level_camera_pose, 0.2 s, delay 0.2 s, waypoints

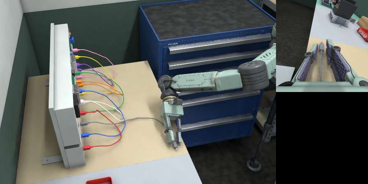R 119 891 825, 4 39 -92, -94 -30 -17, 23. Base. Camera 914, -2 62 78, 100 3 0
R530723456504539408406470483023 B500500500

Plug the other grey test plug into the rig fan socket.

R530723456504539408406470483000
